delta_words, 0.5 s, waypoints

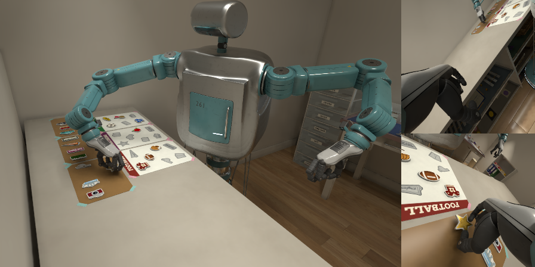R -299 523 766, 0 100 1, 93 0 -37, 16, tips 17 25 107, 18 67 108, 6 44 65. L 388 403 595, 0 100 0, 94 0 33, 28, tips 16 -17 107, 16 -76 107, 6 -44 75. Base. Camera 535, 3 41 91, 100 -7 0

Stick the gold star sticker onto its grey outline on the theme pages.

R left 13 up 18 away 105 cw 2 close 15t500504498i501494498m500501499 L right 0 open 1t500500499i500500500m500500500
